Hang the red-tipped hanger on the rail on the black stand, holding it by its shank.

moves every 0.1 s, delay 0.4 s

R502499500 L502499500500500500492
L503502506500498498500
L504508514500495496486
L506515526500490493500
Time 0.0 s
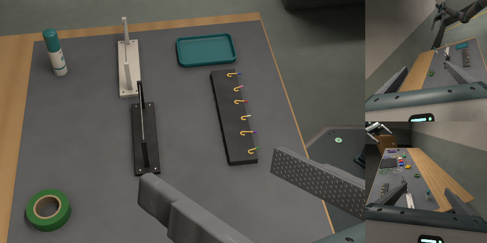C549 R458599451473543414405505532128e521635540 L510584306438533571577542548124e614613284

L508521536500487490486
L510524544500485488500
L511526547500484487485
L511528548500483487500
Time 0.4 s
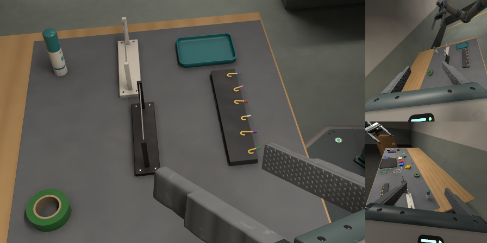C549 R458599451473543414405506532128e521635540 L511586310436536567576538552106e617616283

L512528548500483487485e504508502
R501498500 L512528548501483487500
L512528548501483487486
L512528547500483487500
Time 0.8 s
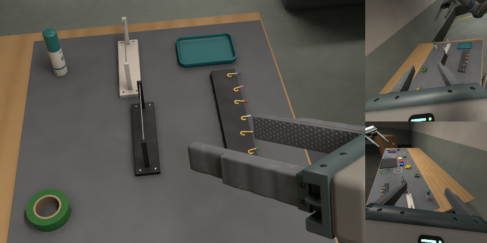C549 R458599451473543414405506532128e521635540 L515596326430547554570527566077e624621282

L513528547500483486485
L513528547500483486500
L513529548500482486485
L513529547500482486500
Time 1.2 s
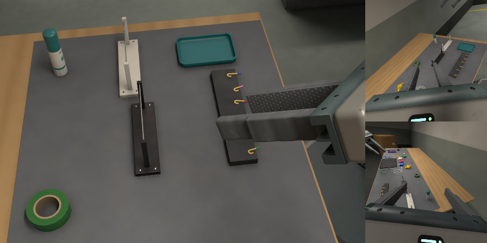C549 R458599451473543414405506532128e521635540 L519606343429559538557517580048e621623284

L514530547500482486491
L514529547500483486500e451483524
L514530547500483487500e454466519
L514531546500483486500e455452517
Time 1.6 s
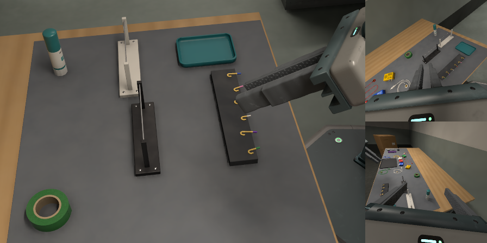C549 R458599451473543414405506532128e521635540 L523617360433571523541510591018e608621290

L514533545500483486500e454449523
L514535544501482486500e455451528
L513538542501482486500e457454534
L512538537500483487500e461459536
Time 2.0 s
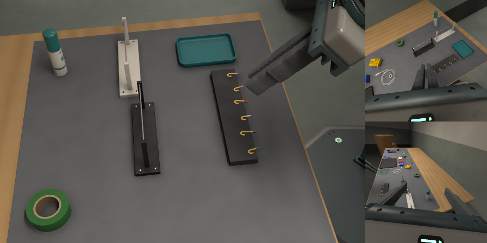C549 R458599451473543414405506532128e520635540 L528628376442581509522505597008e591612299

L510538531500485488500e468473534
L507534521500489491500e479492525
L504529513501493494500
L503520506
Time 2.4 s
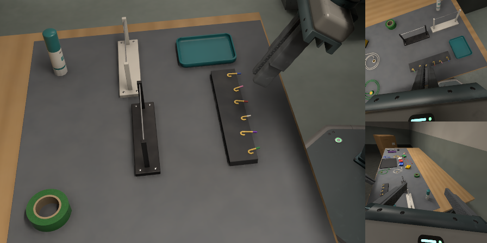C549 R458598451473543414405505532128e520635540 L532641391455589498501503600008e576595310

hold
hold
hold
hold
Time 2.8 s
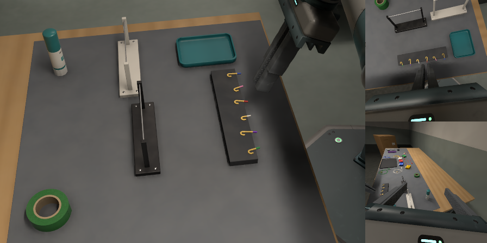C549 R458599451473543414405505532128e520635540 L534652397464593493491504599008e570594318

hold
hold
L502499500
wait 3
L498505500
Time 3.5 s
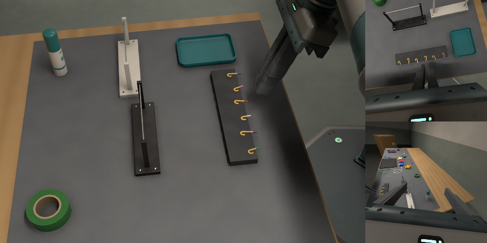C549 R458599451473543414405506532128e521635540 L534653397464593493491504600008e570595318

L495511500500499500500
L494516500
L494516500
L495514500
L496511499
L498507499
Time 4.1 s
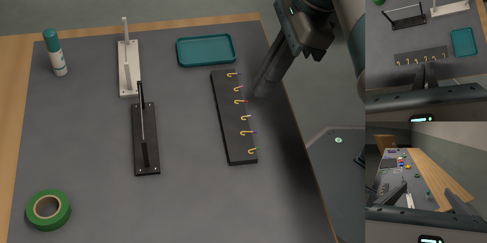C549 R458599451473543414405506532128e521635540 L532656397464593493490504599008e570597318

L499504500
L500502500
hold
hold
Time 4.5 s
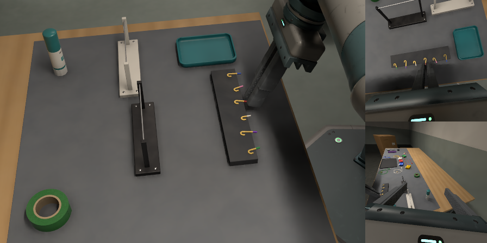C549 R458599451473543414405506532128e520635540 L531661397464593493490504599008e571600319

L502499500500499500497
hold
hold
hold
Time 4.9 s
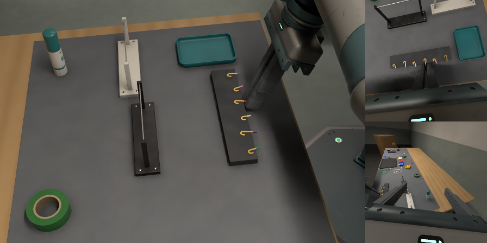C549 R458599451473543414405505532128e521635540 L530662397464593493490504599008e571601319

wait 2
L500492500501502502500
L499485500502504504500
L496478499504508508500
L492476499505512511500
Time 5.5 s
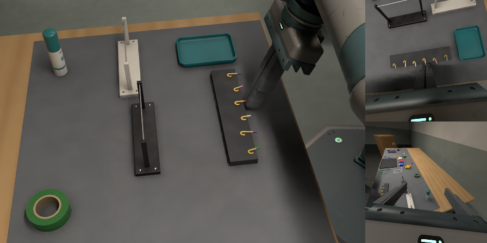C549 R458599451473543414405506532128e521635540 L530662397464593493489504599002e571601319

L488477497506514513500
L484478495507515514500
L481481493507516514500
L479484492507517515500e534507467
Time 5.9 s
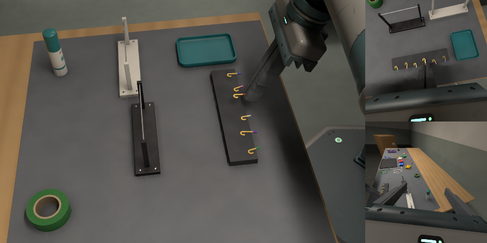C549 R458599451473543414405506532128e521635540 L529656397457590500497499600002e574599314

L478488491507517515500
L477491491508516515500
L476494491508516515500
L476496491508516515500
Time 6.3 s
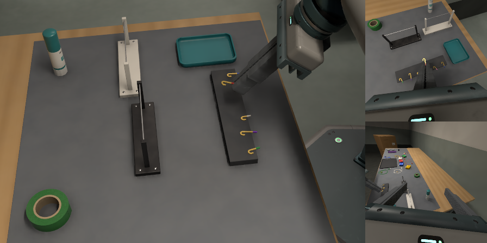C549 R458598451473543414405506532128e521635540 L522649395444581517517492598002e583600303

L477497491507516515500
L478499491507516515500e527509484
L478500492508516515500e522505487
L478501492508516515500
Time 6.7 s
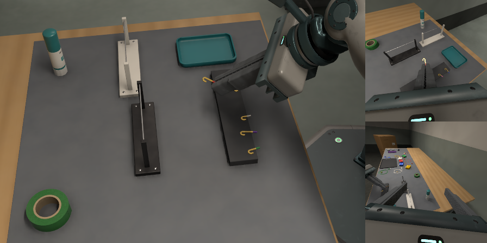C549 R458598451473543414405506532128e521635540 L512647392436567538541487591002e595605293

L479502494508517515500
L479502495508516515500
L481502497507514513500
L482500494506510512500e462421517
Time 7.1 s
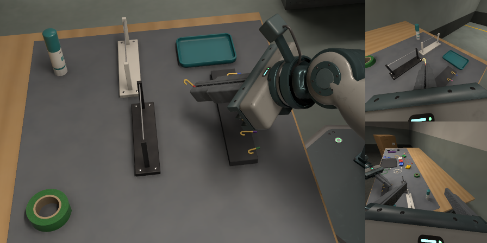C549 R458599451473543414405506532128e520635540 L505647390435553554557488581002e603607288

L484499491504509511500e461428524
L485500492504510510500e462454529
R502499500 L486502496505512511500e467479528
L486503498505512510500e471499525
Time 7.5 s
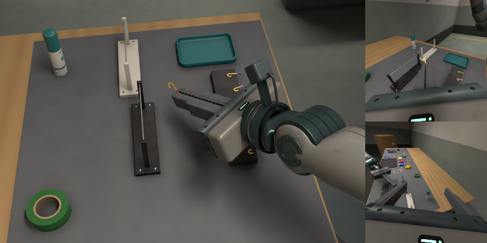C549 R458598451473543414405505532128e521635540 L498648389439537570573491568002e597589289

L489504499504510508500e478510519
L493501500503506505500e485509513
Le492506507
hold
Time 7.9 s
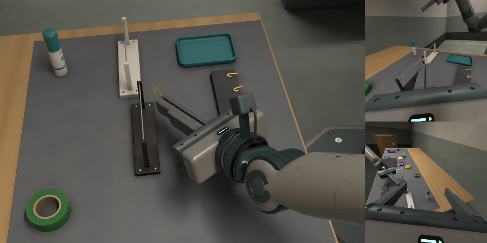C549 R458599451473543414405506532128e520635540 L492649386444525579582498558002e586578299

hold
L497499500e499505501
L493500499e495508504
L490501499500500501500e496509504
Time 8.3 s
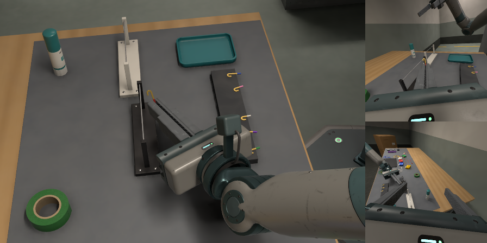C549 R458599451473543414405505532128e521635540 L490650386448521583585500553002e583580302

L491500499e496508504
L494500499e497507503
L497500499e497504503
L500502500e498504502
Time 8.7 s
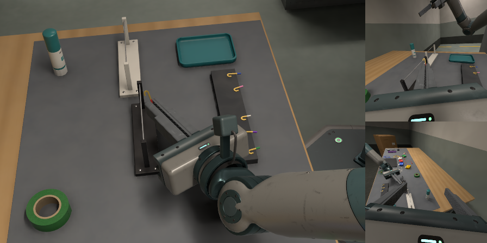C549 R458599451473543414405506532128e521635540 L487650386448521583585500553002e582582303

L502504500e498505502
L503505500e499506501
L503503500e499504501
Le499503501
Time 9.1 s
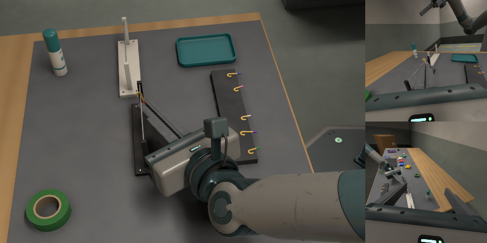C549 R458599451473543414405506532128e521635540 L485651386448520583585500553002e581583303

hold
hold
hold
L501500500500500500510
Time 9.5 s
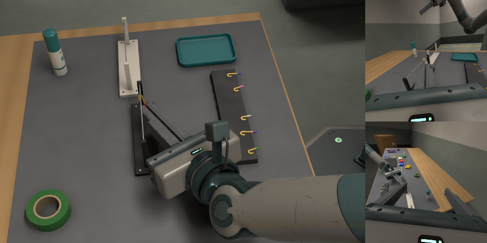C549 R458599451473543414405506532128e520635540 L486652386448520583585500553002e582585303

hold
L501499500
hold
L502498499
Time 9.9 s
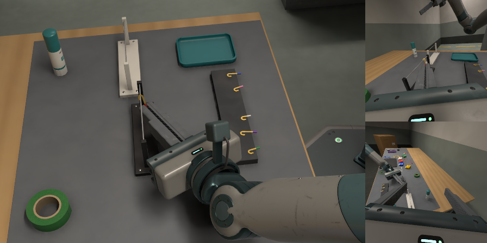C549 R458599451473543414405506532128e521635540 L486653386448520583585500553012e582585303

L505498497
L509497494
L516493489
L522489485500500500510
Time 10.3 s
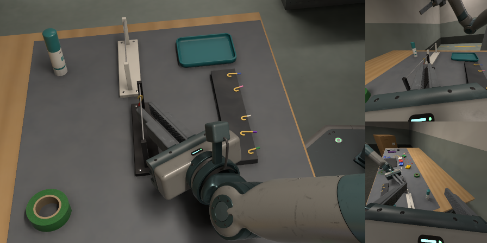C549 R458599451473543414405506532128e521635540 L486653386448520583585500553012e582585303

L527481480
L530474478500501500520
L528468479
L524465483500501500509
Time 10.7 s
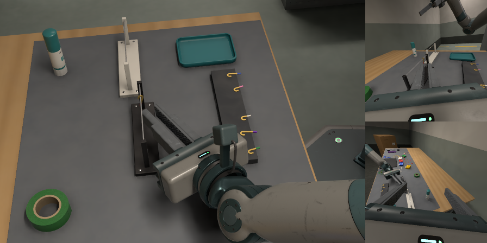C549 R458599451473543414405506532128e521635540 L491650382447520583584500554022e585583299

L518467488
L513473492
L508483496
hold
